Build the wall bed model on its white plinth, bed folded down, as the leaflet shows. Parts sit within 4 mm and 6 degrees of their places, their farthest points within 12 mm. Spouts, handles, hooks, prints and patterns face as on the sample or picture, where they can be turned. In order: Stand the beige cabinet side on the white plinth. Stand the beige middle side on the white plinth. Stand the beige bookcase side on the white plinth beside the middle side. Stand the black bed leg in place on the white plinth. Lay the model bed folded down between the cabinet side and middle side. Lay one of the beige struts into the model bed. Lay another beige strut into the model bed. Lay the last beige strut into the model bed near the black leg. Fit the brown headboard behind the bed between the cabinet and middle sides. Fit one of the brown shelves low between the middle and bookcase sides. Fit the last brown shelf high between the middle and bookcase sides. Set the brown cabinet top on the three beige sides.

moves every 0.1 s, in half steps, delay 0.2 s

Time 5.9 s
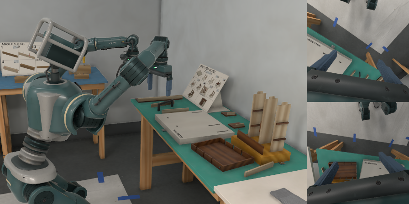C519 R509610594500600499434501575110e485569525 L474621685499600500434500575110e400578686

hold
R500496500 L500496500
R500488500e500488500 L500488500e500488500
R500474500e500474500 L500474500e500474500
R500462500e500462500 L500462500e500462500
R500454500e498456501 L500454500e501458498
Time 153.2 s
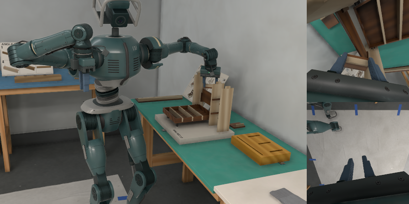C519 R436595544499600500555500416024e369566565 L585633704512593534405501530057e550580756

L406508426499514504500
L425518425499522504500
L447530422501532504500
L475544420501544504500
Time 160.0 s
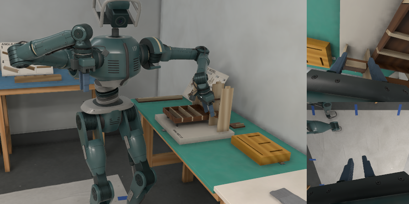C519 R436595544499600500555500416024e369567565 L581659661531594513466499594058e573588726

L500500500500500500496
hold
L500500500500500500496
hold
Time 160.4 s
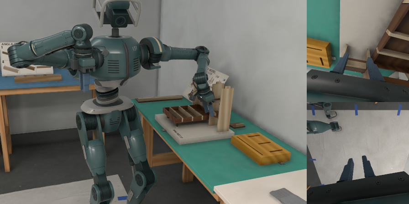C519 R436595544499600500555500416024e369567565 L581659661531594513466499594050e573588726

L500500500500500500496
hold
L500500500500500500496
hold
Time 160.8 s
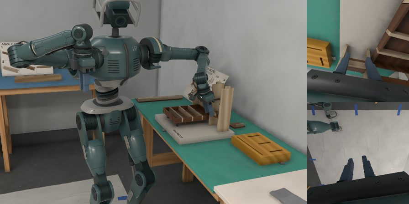C519 R436595544499600500555500416024e369567565 L581659661531594513466499594042e573588726

L500500500500500500496
hold
hold
L505500503
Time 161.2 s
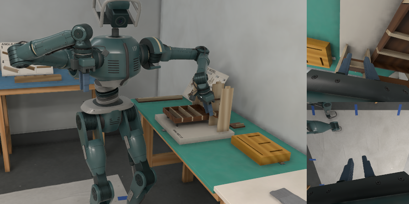C519 R436595544499600500555500416024e369567565 L581659661531594513466499594034e573588726

L512500505
L514502506
L516502504
L516500505
L514500506
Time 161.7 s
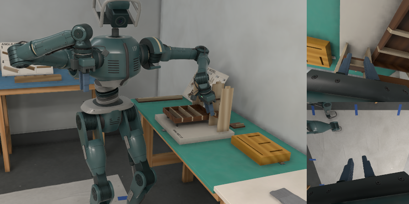C519 R436595544499600500555500416024e369567565 L583659661531594512466499594034e573587727

L514500506
L514500504
hold
hold
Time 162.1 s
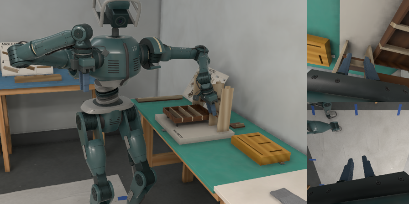C519 R436595544499600500555500416024e369567565 L586659662531594513466499594034e572587728

L500500500
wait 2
L493498498
L484494496
L472486496498494501500
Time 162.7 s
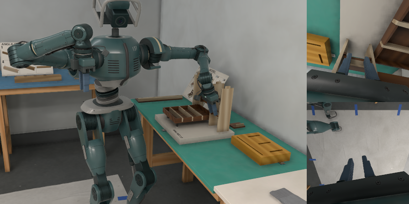C519 R436595544499600500555500416024e369567565 L587659663531594513466499594034e572587728

L463476503498484501500
L456464514499472502500
L453454525497460505500
L453446537495448506500
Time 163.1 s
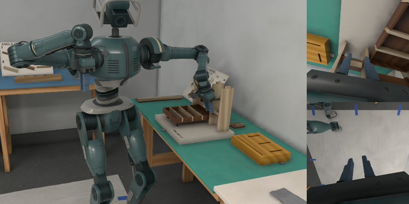C519 R436595543499600500555500416024e369567565 L581655663529595514459499591034e572587728

L456440547495438506500
L459438550495434506500
L465440550495434506500
Re500498500 L480448550495434504500e467490548
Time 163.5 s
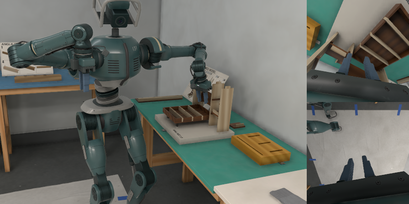C519 R436595544499600500555500416024e369567565 L571643671519596521426500568034e570584733

L501458550495434504500
L530470551493434504500
L556478552492434502500
L574484550494436500500
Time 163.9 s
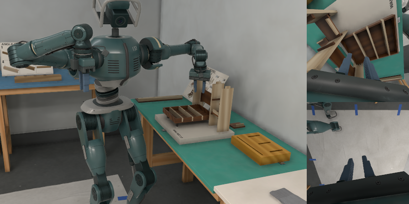C519 R436595544499600500555500416024e369567565 L569632682506597522403500525034e563581743

L585488551494436500500
L589490552493436498500e487504512
L591492551494436495500
L593492551494434495500
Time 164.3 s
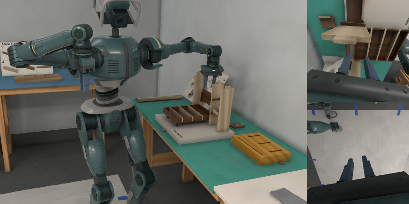C519 R436595543499600500555500416024e369567565 L585629693495598517403499477034e556579751

L591494550494434495500
L588502540496436495500
L584514527496436495500
L574536509498436492500
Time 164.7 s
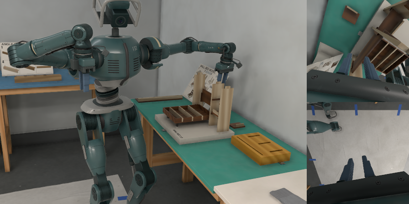C519 R436595544499600500555500416024e369567565 L604628703491599510425499434034e556580751

L564556491498436492500
L556576470498434492500
L551592455500434492500
L547598450500436492500
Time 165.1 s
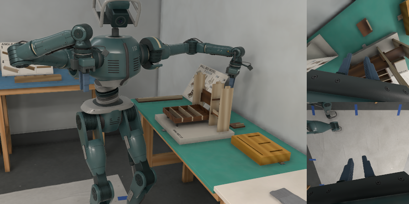C519 R436595544499600500555500416024e369567565 L619636704492600503464500407034e561580746

L545600449500436492500
L540598454500440494500
L535592458503448495500
L527578466503460495500
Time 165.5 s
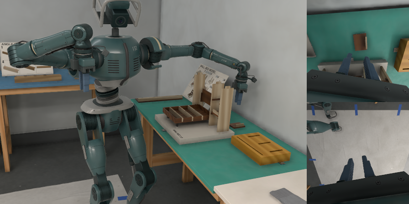C519 R436595544499600500555500416024e369567565 L629657695496600500511501401034e568583736

L520562475501472496500
L509542489499486498500
L503524495499496498500
L501510498
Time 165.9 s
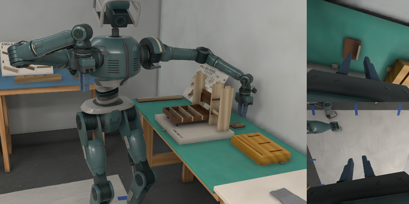C519 R436595543499600500555500416024e369567565 L634672689499600501537502407034e574589724

hold
L500502500500500500500
hold
hold
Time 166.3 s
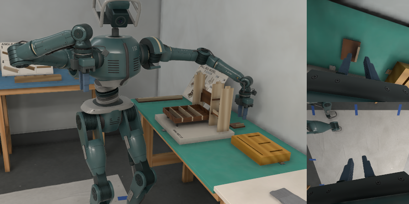C519 R436595543499600500555500416024e369567565 L634674689499600501538501407034e574590723

L500506500
L500514500
L500528500
L499538498
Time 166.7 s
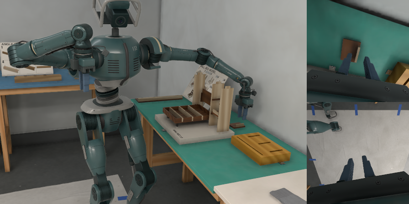C519 R436595544499600500555500416024e369567565 L634675689499600501538501408034e574590722

L498542501e507510481
L500540500
L502530499
L500522500
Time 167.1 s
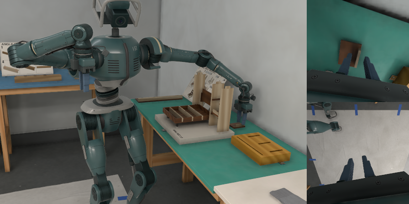C519 R436595544499600500555500416024e369567565 L634683689499600501538501407034e575592719

hold
L500502500
L500500500
L500500500500500500466
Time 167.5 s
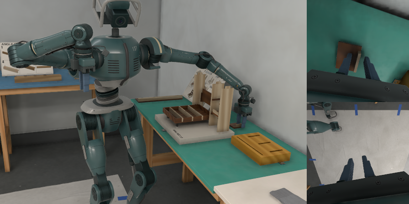C519 R436595543499600500555500416024e369567565 L634687689499600501538501407034e576594717

hold
hold
hold
hold
hold
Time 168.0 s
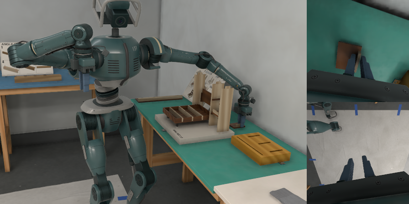C519 R436595544499600500555500416024e369567565 L634687689499600501538501408011e576594717

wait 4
L498492501
L497480503500502500500
L491460511500508500500
L481442519500516500500
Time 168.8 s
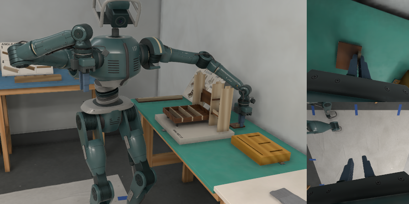C519 R436595543499600500555500416024e369567565 L634686689499600501538501407006e576594717

L468422533500528500500
L459410542500538500500
L451402551500544500500
L444400555501550502500
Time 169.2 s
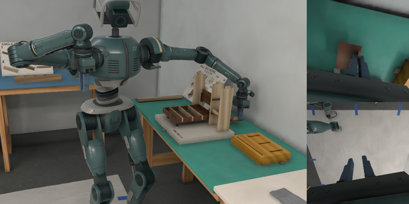C519 R436595543499600500555500416024e369567565 L630675693500600501527501404006e572588728

L442400557501552502500
L442402556501550502500e434480571
L439406546501548502500e433486562
L435414533501548502500e440488550
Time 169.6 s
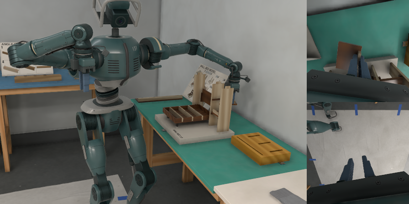C519 R436595544499600500555500416024e369567565 L619653704500600501492501400006e560579746

L428430505501542502500e452488536
L421446476501536502500e462492526
L415462447501532502500e481496512
L408474426501528502500e494502506
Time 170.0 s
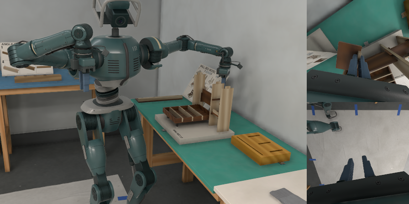C519 R436595544499600500555500416024e369567565 L604634709500600501457501410006e546576759

L405480416499526502500e510504493
L405482414499526502500e524504482
L404482412499526502500e535510477
L406482412499524502500
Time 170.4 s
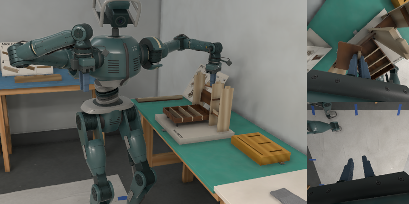C519 R436595544499600500555500416024e369567565 L587628697501600501441501419006e545577759

L414488411499526502500
L427496412501528502500
L455510414501532502500
L485526417501536502500
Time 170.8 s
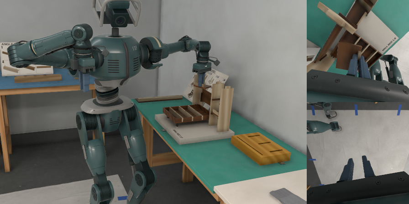C519 R436595544499600500555500416024e369566565 L567625679500600501427501432006e554578752

L519542425499536502500
L543548436499534502500
L550542458498528501500
L545532476499518498500
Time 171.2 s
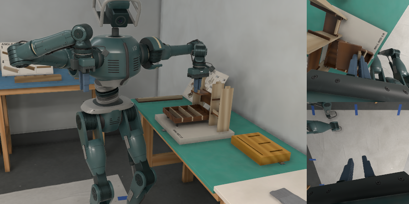C519 R436595543499600500555500416024e369566565 L563630661499600502412500452006e568581736

L533516492499508498500
L521506500
L511502503
L505500503500500500500
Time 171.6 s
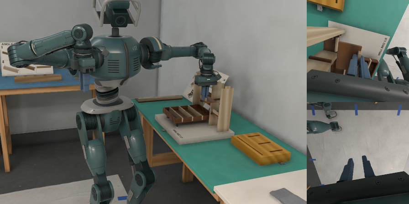C519 R436595544499600500555500416024e369566565 L572637655499600501406500466006e572583730

hold
hold
hold
L500500500
L502500499
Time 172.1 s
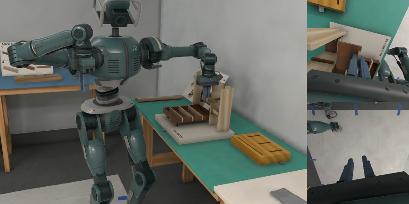C519 R436595544499600500555500416024e369566565 L573637656499600501406500466006e571583730

L506502500
L509502503499500498500
L509502503
L509500503
L512500505
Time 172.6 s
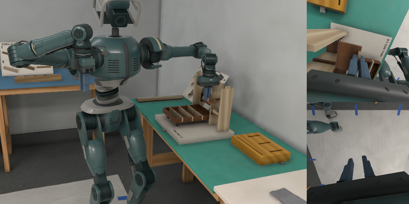C519 R436595543499600500555500416024e369566565 L575637656500600501406500466006e571583730

L512500505
L511500503
L509500503
L510500505
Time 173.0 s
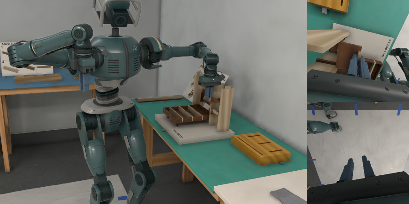C519 R436595544499600500555500416024e369566565 L577637657500600501406500466006e571583731

L512500505
L511500503
L509500503
L509500503
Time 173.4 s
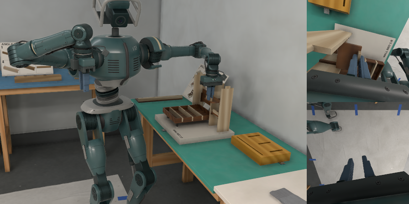C519 R436595544499600500555500416024e369566565 L579637658500600501406500466006e570583732

L511500503
L511500503
L512500505
L510500505
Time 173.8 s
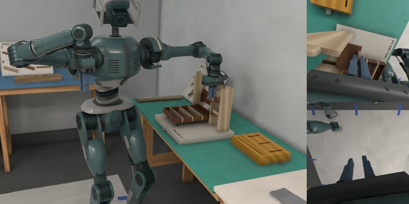C519 R436595544499600500555500416024e369566565 L582637658500600501406500466006e570583732

L509500503
L509500503
L511500503
L512500505
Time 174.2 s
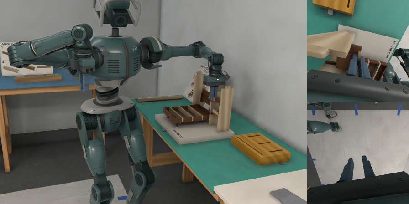C519 R436595544499600500555500416024e369566565 L584637659500600501406500466006e570583733

L512500505
L510500505
L509500503
L511500503
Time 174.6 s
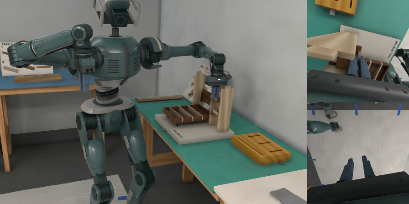C519 R436595544499600500555500416024e369566565 L586638660500600501406500466006e570582733

L511498503
L509498503
L510500505
L512500505
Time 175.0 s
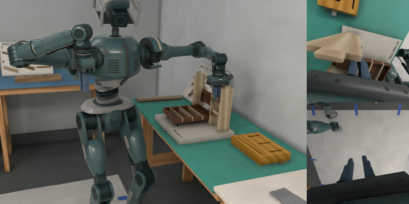C519 R436595544499600500555500416024e369566565 L589637661500600501406500466006e570582733

L509502503
L507502502
L505504503
L504504501
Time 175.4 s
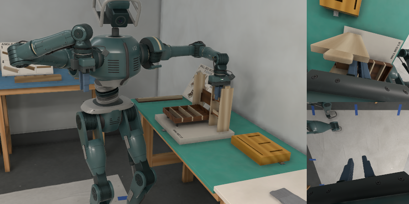C519 R436595544499600500555500416024e369566565 L590638662500600501406500466006e570582734

hold
hold
hold
L500500500498500501516
hold
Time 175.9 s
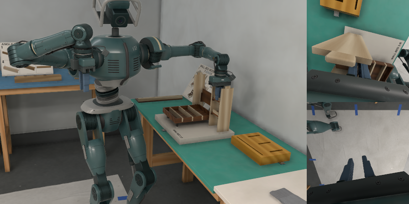C519 R436595543499600500555500416024e369566565 L591638662500600501406500466006e570582733

hold
hold
hold
hold
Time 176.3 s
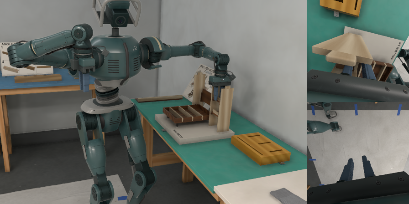C519 R436595544499600500555500416024e369566565 L591638662500600500406500466022e569582734

L500492500
L498482501
L490468501500498500500
L479454500500494500500
L463436501500486500500
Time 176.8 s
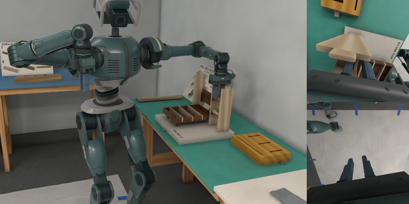C519 R436595543499600500555500416024e369566565 L591636662500600500406500466022e569582734

L448426501500482500514
L441428499502480499500
L445440498502480501500
L458456498501484502500
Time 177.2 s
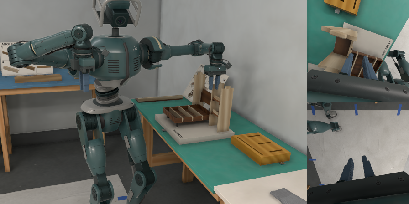C519 R436595544499600500555500416024e369566565 L582622662500600500410500456031e569581735

L473472500501490502500
L485486500
L496496499500498500500
hold
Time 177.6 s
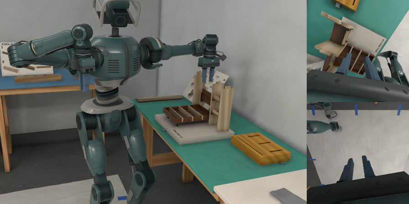C519 R436595544499600500555500416024e369566565 L574613662500600501415500447036e570581733

hold
B500500501
B498500509
B494500523
B489500539
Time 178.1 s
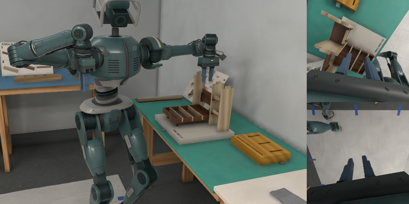C519 R436595543499600500555500416024e369566565 L574613662500600501415500447036e570581733

B485500553
L499500502 B483500563
B481500570
B480500572
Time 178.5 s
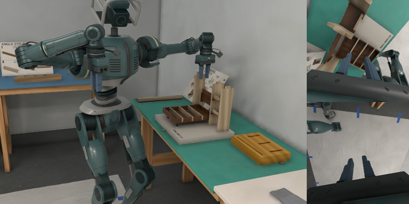C519 R449595547499600500565500424024e378566560 L572613682500600501423500436036e561581749

B481500569
B483500563
B486500553
B489500540
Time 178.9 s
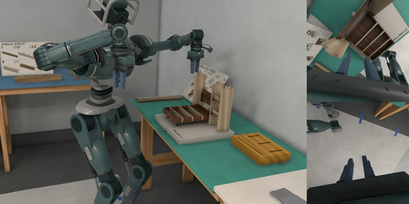C519 R470595557499600499579500439024e398566555 L562613714500600500438500422036e537581777

B494501525
B498501511
B500503511
B499507524
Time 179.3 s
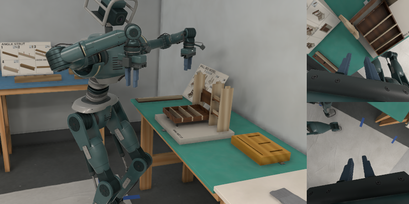C519 R480595563499600499585500448024e411566554 L555613729500600500446500416036e521581791

B498512542
B498516555
B498519565
B497520570
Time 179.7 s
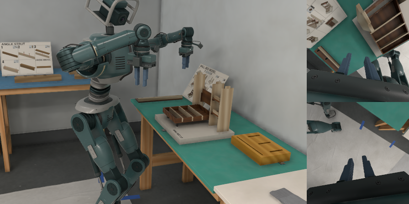C519 R492595570500600499589500455024e421566555 L552613742500600501454500411036e515581799

B497521572
B497520569
B497518562
B500499498
